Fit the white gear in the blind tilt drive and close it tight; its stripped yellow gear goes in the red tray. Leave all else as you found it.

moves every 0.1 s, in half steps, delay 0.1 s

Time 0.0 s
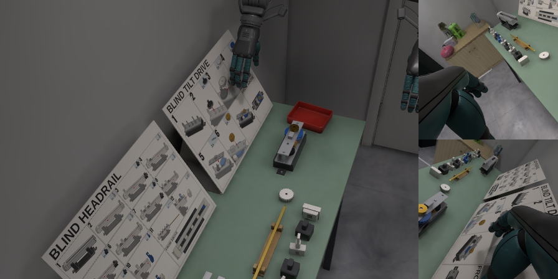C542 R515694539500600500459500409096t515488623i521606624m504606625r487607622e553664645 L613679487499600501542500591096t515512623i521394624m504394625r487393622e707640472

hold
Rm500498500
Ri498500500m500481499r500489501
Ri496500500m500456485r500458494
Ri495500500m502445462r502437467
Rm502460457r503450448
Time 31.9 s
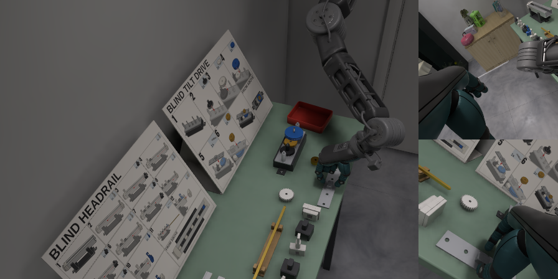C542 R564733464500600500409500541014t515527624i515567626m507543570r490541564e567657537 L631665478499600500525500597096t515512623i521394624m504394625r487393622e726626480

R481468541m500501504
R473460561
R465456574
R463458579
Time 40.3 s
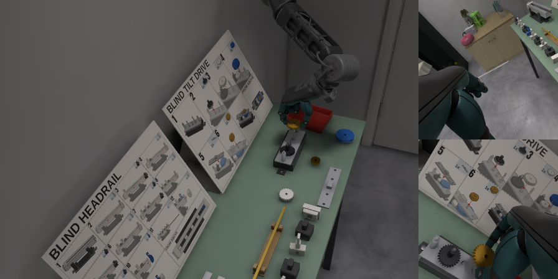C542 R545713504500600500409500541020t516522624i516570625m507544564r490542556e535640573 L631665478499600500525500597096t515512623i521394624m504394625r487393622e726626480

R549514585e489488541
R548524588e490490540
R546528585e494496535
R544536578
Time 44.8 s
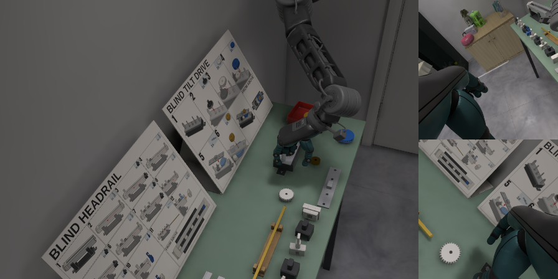C542 R537718465500600501401500513033t515513624i515580625m507544574r490540566e546644550 L631665478499600500525500597096t515512623i521394624m504394625r487393622e726626480

R485554455498492501500
R491546479498494501500
R497530495
hold
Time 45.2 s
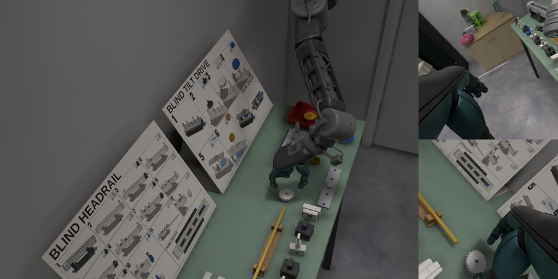C542 R534728457500600501400500508033t515513624i515580625m507544574r490540566e556648540 L631665478499600500525500597096t515512623i521394624m504394625r487393622e726626480

hold
R498500501498500501500
hold
hold
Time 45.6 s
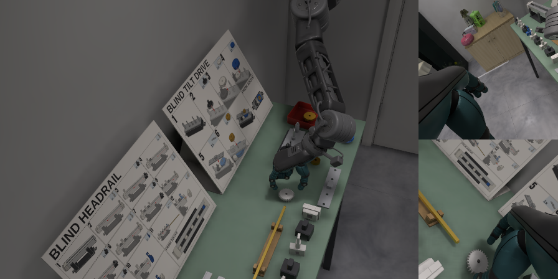C542 R534729457500600500400500507033t515513624i515580625m507544574r490540566e557648540 L631665478499600500525500597096t515512623i521394624m504394625r487393622e726626480

R500518500
R498534501
R498536501
R500526500t500506500i500494500
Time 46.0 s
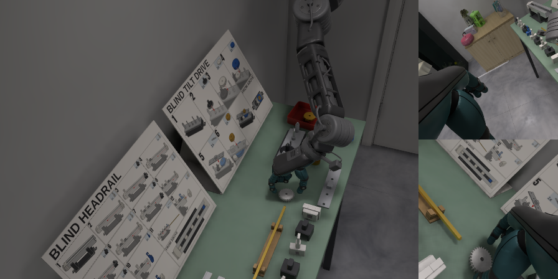C542 R534733457500600500400500507033t515513624i515580625m507544574r490540566e558650540 L631665478499600500525500597096t515512623i521394624m504394625r487393622e726626480

R499514498t500512500i500488500
Rt500512500i500488500
R500502500t500504500i500498500
Ri501495499m500500499r500500499
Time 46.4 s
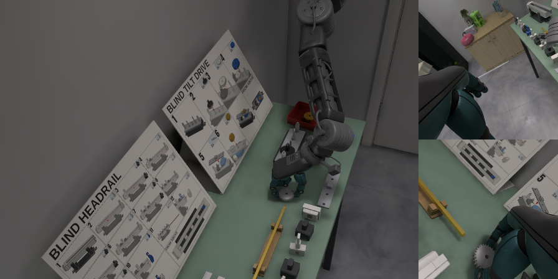C542 R534736456500600500400500507024t515520625i515574626m507544574r490540566e560651539 L631665478499600500525500597096t515512623i521394624m504394625r487393622e726626480

Rt501507498i501491498m500500497r500500497
Rt501510498i501488498
Ri501489498m500500497r500500497
Rt501513498i502487498m500500497r500500497
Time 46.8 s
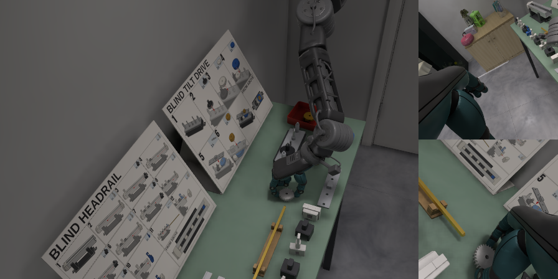C542 R534736457500600500400500507023t515520624i515573626m507544571r490540563e560651539 L631665478499600500525500597096t515512623i521394624m504394625r487393622e726626480

R500498500m500500497
R501486502500504500500m500500497r500500497
R502472506500510500500
R503450519500518500500t501512498m500500497r500501497
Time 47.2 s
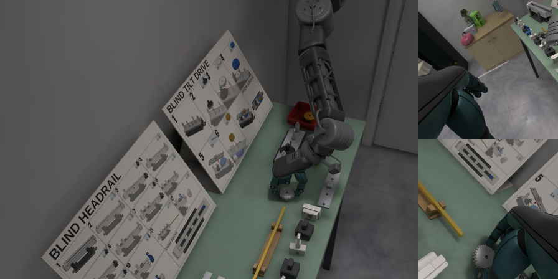C542 R534734457500600500400500510023t515520624i516572626m507544568r490540560e560651539 L631665478499600500525500597096t515512623i521394624m504394625r487393622e726626480

R505434537500524500500
R510432558500528500500i500488497m500500497r500501498e450472540
R513440578502532499500
R516452590502534499500
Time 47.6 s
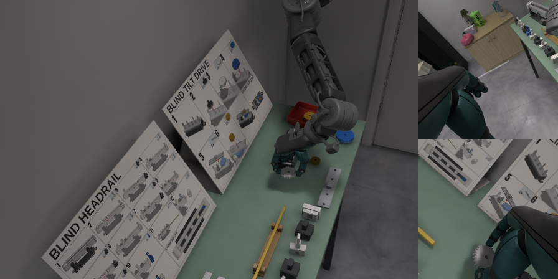C542 R536721466499600499404499527023t515520624i515572626m507544564r490541557e552647545 L631665478499600500525500597096t515512623i521394624m504394625r487393622e726626480

R517466599502534499500m500501499r500502499
R518476601502534499500
R517488599502532499500e467494560
R514504584502528499500e475494550
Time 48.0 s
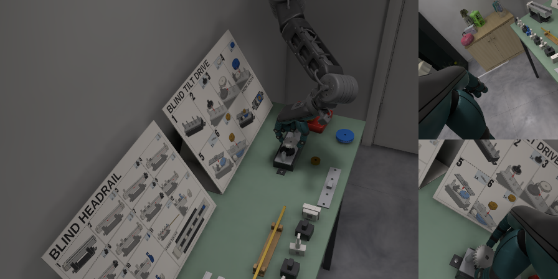C542 R539714487499600499414500550024t515520625i514572625m507545563r490543556e542645558 L631665478499600501525500597096t515512623i521394624m504394625r487393622e726626480

R512518566502522499500
R508528538502514499500
R504530514
R501522502502502499500
